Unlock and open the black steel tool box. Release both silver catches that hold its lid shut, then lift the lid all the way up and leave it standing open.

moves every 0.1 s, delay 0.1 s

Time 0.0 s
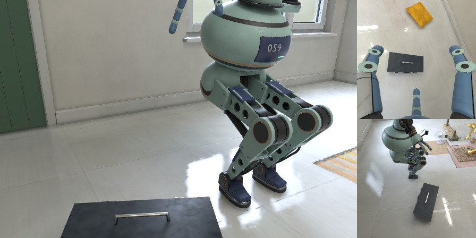C520 R502498424478573435404495527142t500418647i571541647m429541647e546371463

hold
R500503500
R500510500e500510498
R500517499e502518497
R501519500e502520498
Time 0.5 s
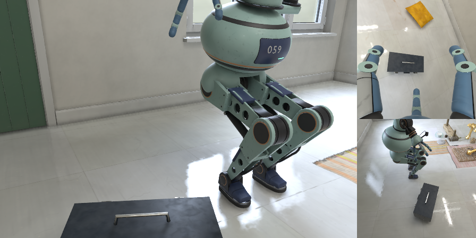C520 R502502423478573435404495527142t500418647i571541647m429541647e546376462

R500516500e500516498
R499511501e498511498
hold
hold
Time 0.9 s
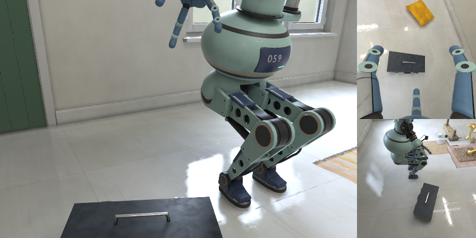C520 R502507424478573435404495527142t500418647i571541647m429541647e546380461

hold
hold
R497507497500503498500
R494516494499507496500
R490529492498513492500
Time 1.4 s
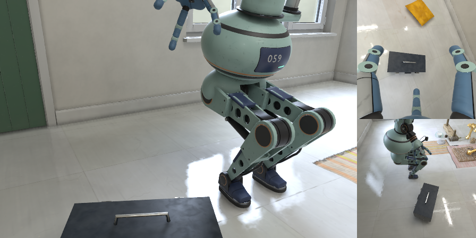C520 R501510422477573436405498532142t500418647i571541647m429541647e543383458

R487541492497518489500
R489552494497522488500
R493558499498525488500
R497561505499525489500
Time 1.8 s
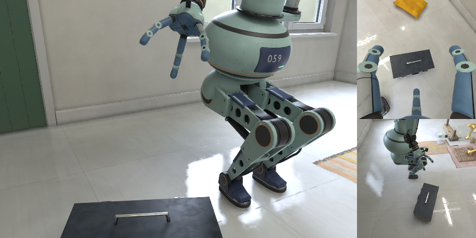C520 R496532420471576441421516559142t500418647i571541647m429541647e531401445

R500559510499523491500
R503560514500522493500
R505559516502521495500
R507557518503519497500
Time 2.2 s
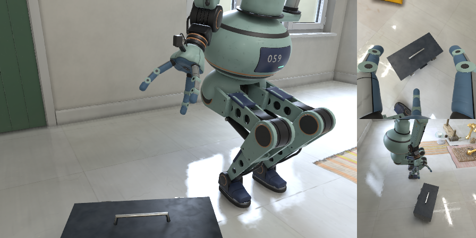C520 R496558425463579452447524581142t500418647i571541647m429541647e525425432

R508557520504518497500
R508557522504518498500
R508556523505517499500
R508556524505517500500
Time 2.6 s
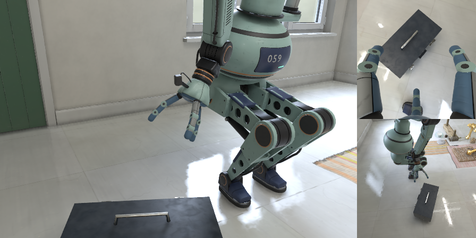C520 R499583435455583468471521594142t500418647i571541647m429541647e529451423

R508554525505517500500
R509554527505519500500
R509552527504519501500
R508544524503517501500
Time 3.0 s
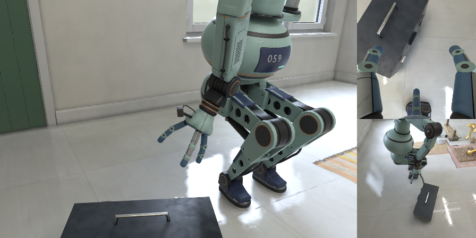C520 R502607447449585486498515599142t500418647i571541647m429541647e537475420

R506535521502515500500
R504524515502511500500
R503515509501507500500
R502508504500504500500
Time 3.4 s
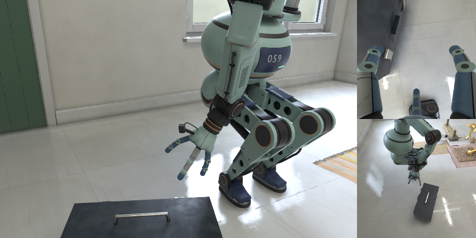C520 R504619454447585497515513598142t500418647i571541647m429541647e542486421

R501504502
hold
hold
R500505496501500499500
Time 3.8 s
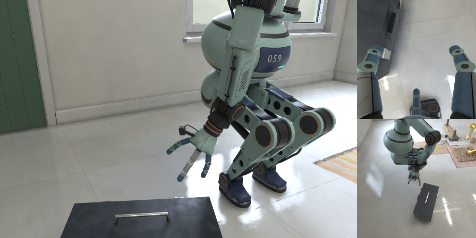C520 R504620455447585498516513598142t500418647i571541647m429541647e542487421

R500511492502499499500
R500517491502497500500
R499520491503496500500
R497519494503497499500
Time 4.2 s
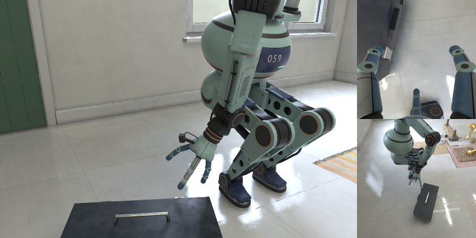C520 R504627451447585499513509599142t500418647i571541647m429541647e544492423

R497515497503497499500
R497512499503496500500
R498510501503496500500
R497506504503496500500
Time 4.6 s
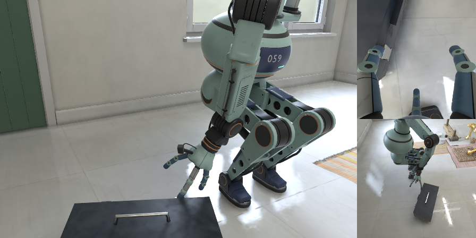C520 R503632450448585500508504600142t500418647i571541647m429541647e544497425

R496503507503496501500
R495501511505495501500
R494501514506493501500
R494504516505493501500
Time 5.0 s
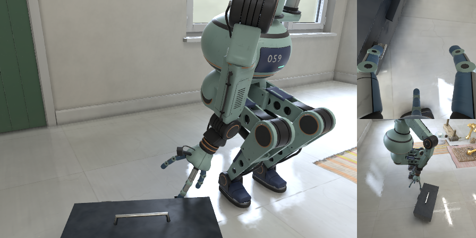C520 R500633455446584502499497600142t500417646i571541647m429541647e541498426

R495506516505494501500
R495508514505494501500
R495511512505494500500
R495512509505495500500
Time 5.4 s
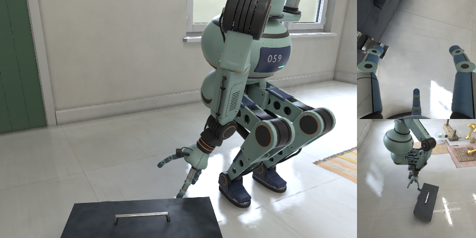C520 R498637461445584503490490599142t500418647i571541647m429541647e539503430

R495510508505495500500t500501500
R495498507
R494485505500500500500
R485479499496504501500
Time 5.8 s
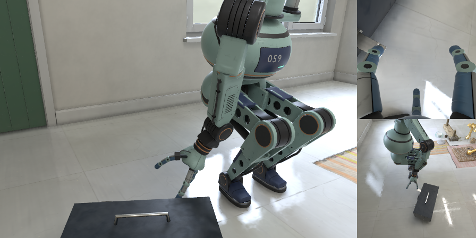C520 R496636464445584504486486598142t500419647i571541647m429541647e535503432

R475480493493507501500t500499500
R469485488491510500500
R465489484490511501500
R462493482489511501500
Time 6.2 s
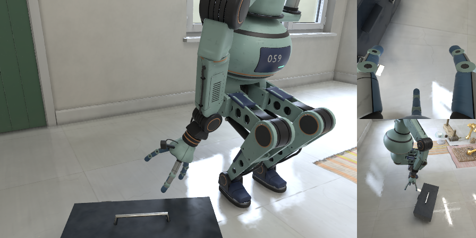C520 R483629459445583500500499600142t500418646i571541647m429541647e524494434

R462496482489511501500
R461500480489511501500
R461504480490511501500
R464505481491509500500
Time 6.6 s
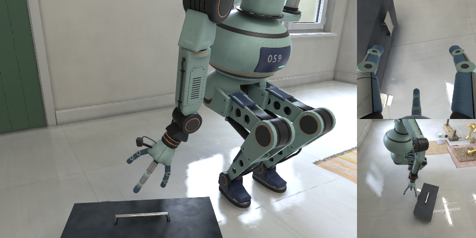C520 R465629450443582497516515597142t500418647i571541647m429541647e516493440

R469504483492507500500
R478503488494505501500
R486502492496503501500
R493501495498502500500
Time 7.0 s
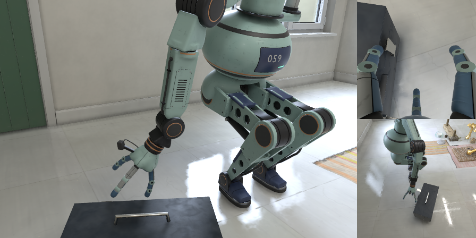C520 R455630445443582494524524594142t500418647i571541647m429541647e513495444

hold
hold
hold
hold
R495504499
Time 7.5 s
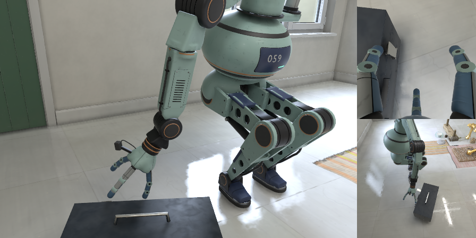C520 R455630444443582494525524594142t500418647i571541647m429541647e513495444

R491507498
R492510499
R494510499
R498510501
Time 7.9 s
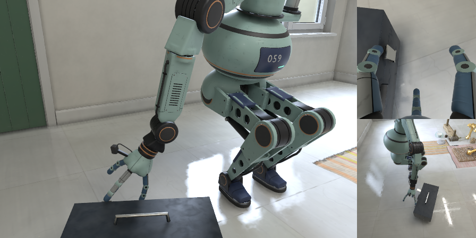C520 R451634443443582494525525593142t500415645i571541647m429541647e512500447

R500512502t500503501
R500511504502499499500t500506502
R499510508t500508504
R499510513t500510505
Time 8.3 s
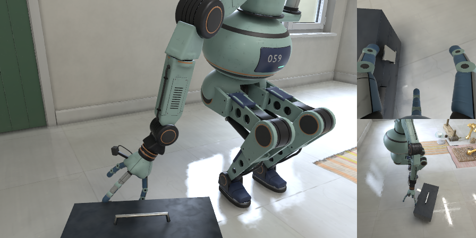C520 R451636444442581489524530592142t500409643i571541647m429541647e512503450

R499511518t500514506
R499512520t500519508
R500514522t500525510
R501517522t500527511
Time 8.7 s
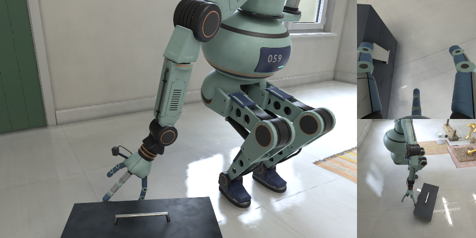C520 R450639450442580489524531592142t500408642i571541647m429541647e511506454

R501520518t500524509
R501523515509500497500t500521507
R498512510
R499499510502497501500t500501500
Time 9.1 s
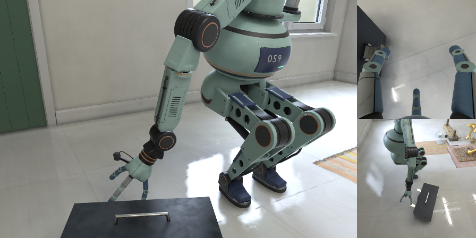C520 R450647456443582493525525593138t500432651i571541647m429541647e512513460

R499487511498493503500t500496499
R502481506494490504500t500489497
R507482500492487504500t500494497i496498500m504498500
R510483492491485504500t500499497
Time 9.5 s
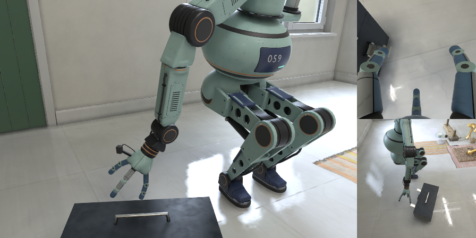C520 R451640458441578479510533594142t500424648i570540647m430540647e507507461

R513485485491484504500t500508499i492495500m508495500
R515488480491484504500t500509499i490494500m510494500
R516491479490485504500t500508500i491494500m509495500
R518494478490485504500t500505499i491495499m509495499
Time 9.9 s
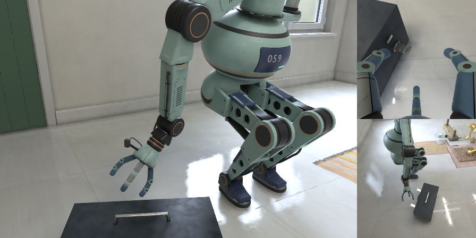C520 R457634450444570456486545588118t500434647i558533647m442534647e505506462

R520495475490484505500t500504500i491495500m509495500
R523496473490484505500t500505500i490495500m510494500
R523497473491486504500t500506500i490494500m510494500
R519497477494490503500t500508500i496498500m504498500
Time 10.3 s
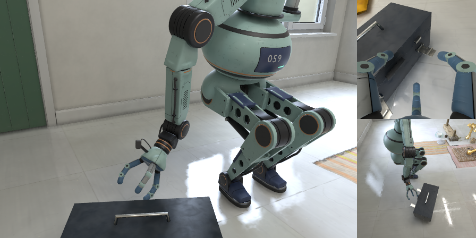C520 R467631438452559435465555576096t500440647i547527647m453527647e509510462

R514497483496493502500t500508500i496498500m504498500
R508498490497496501500t500504500i499500500m501500500
R504499495t500503500i489494499m511494499
Rt500501500i499499500m501499500
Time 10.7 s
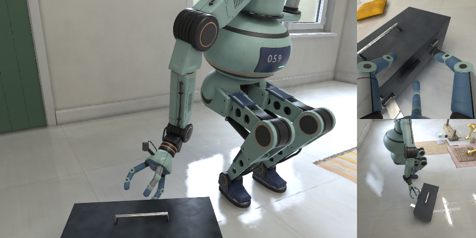C520 R471630433455555430459557571084t500447647i542525647m458525647e511512460

R500499499t500503500i496498500m504498500
Ri504502500m496502500
hold
R500501500
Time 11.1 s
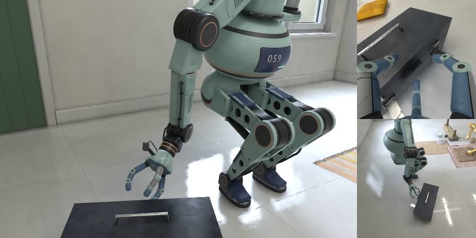C520 R471630433455555430459557571082t500450647i542524646m458524646e511511460

R500504496
R500506491
R500506488
R500505486
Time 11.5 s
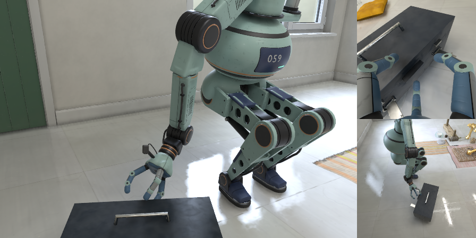C520 R471632429455555430459557571083t500450647i543525646m457525646e513513459

R500504487
R499502489501500500500
R500496493503499501500
R501489495504498503500
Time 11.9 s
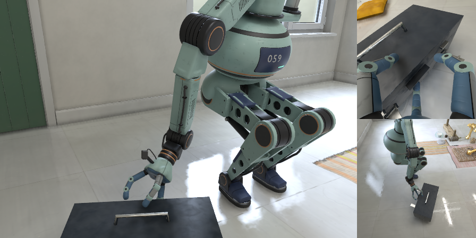C520 R471633425455556431458555572083t500450647i543525646m457525646e515513456

R502482495508497505500
R503477493511496506500
R504472490513495507500m502498500
R504470488515495508500m503498500
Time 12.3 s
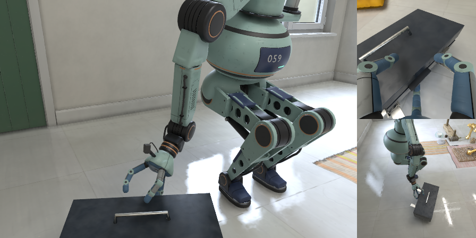C520 R473623422453562437449540576085t500450647i543525646m455527647e514500446

R505470486516494509500m503497500
R505471483516494509500m504497500
R505473481516494508500
R506474480516494508500m505497500
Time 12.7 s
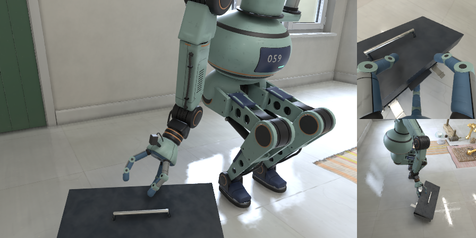C520 R475611416450569448439514578085t500450647i543525646m455526647e519484433

R506475478516494508500
R506477477516494507500m505497500
R505480475517495507500m505497500
R505482475517495507500
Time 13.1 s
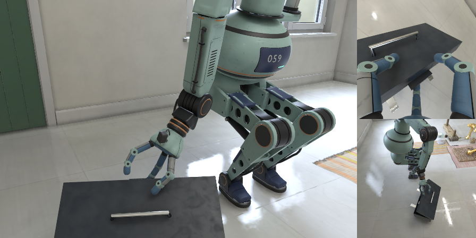C520 R477601407445574461432487572083t500450647i543525646m457525647e528470424

R506484474516494506500
R506485473517494506500
R506488474517494505500
R506490475516495504500m502498499
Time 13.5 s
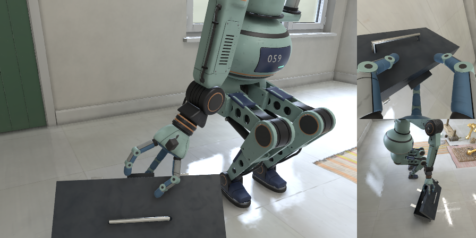C520 R479595396441577475428464559082t500450647i543525646m459524647e537463419

R505493476515495504500
R505495478514495504500m501499499
R505496480513495503500
R505496481512496502500m499500500
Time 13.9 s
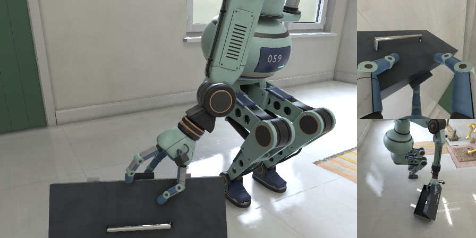C520 R481592388438577485427450547082t500450647i543525646m459523646e542463417

R504496481511496501500
R503497481510495500500
R503498480510495499500m499501500
R504498478511495499500
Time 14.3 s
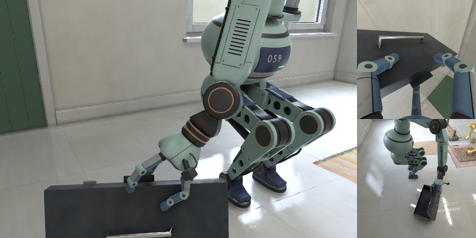C520 R483591379438578495425442531082t500450647i543525646m458524646e546466415

R504498475511495499500
R505499474510495498500
R505500474508495497500
R504500476507495496500
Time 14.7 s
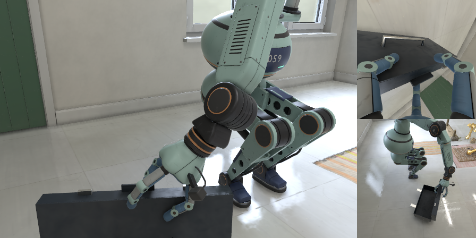C520 R485590368440580503421440517083t500450647i543525646m458524646e548474416

R504500477505495495500
R505501480503495495500
R504501484501496496500
R503501488500497497500
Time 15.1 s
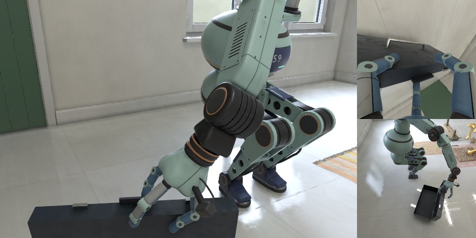C520 R487591359445584504417445509083t500450647i543525646m458524646e547482418

R503500489499497497500t500501500
R503500490499496497500
R503501491499496497500
R503501492499497498500
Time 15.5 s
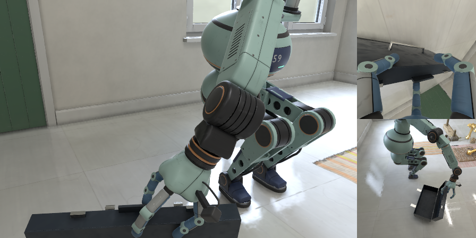C520 R489591355449586500414449505082t500451647i543525646m458524646e547485419

hold
hold
R500500500500500499500
hold
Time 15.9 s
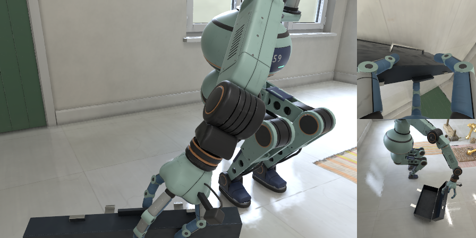C520 R489591354450587499413450504082t500451647i543525646m458524646e547486419

hold
R500491498t500494499i505503500m495503500
R500481496t500493499
R501471497t500480499i514508500m485509500
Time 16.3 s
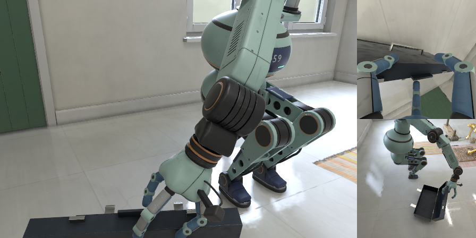C520 R489587353450587499413450504091t500446646i546527646m454526646e547481418

R503464500t500495500i504502500m495503500
R508458506t500489500i511506500m489507500
R513456513t500496501i504502500m497502500
R517462520t500486500i513508500m487508500
